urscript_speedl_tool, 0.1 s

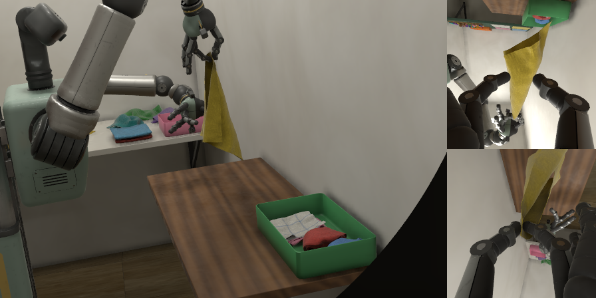R -55 221 1752, 22 90 39, -94 29 -15, 0, tips 0 -8 146, 23 78 145, 0 8 148, -23 78 145. L -111 448 1922, 30 20 -93, 95 0 31, 31, tips 0 25 145, 23 -102 129, 0 -23 147, -23 -102 129. Base. Camera 686, -3 27 96, 100 9 0

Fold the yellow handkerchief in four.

speedl(in_tool([0.009, -0.001, -0.002, 0.07, 0.03, 0.31]), a=5) # right
rq_move(254) # right
set_thumb([0.000, 0.000, 0.000]) # right
set_index([0.000, 0.000, 0.000]) # right
set_middle([0.000, 0.000, 0.000]) # right
set_ring([0.000, 0.000, 0.000]) # right
speedl(in_tool([-0.002, 0.002, 0.012, -0.05, -0.03, -0.01]), a=5) # left
rq_move(193) # left
set_thumb([0.000, 0.000, 0.000]) # left
set_index([0.000, 0.000, 0.000]) # left
set_middle([0.000, 0.000, 0.000]) # left
set_ring([0.000, 0.000, 0.000]) # left
set_base([0.000, 0.000, 0.00])
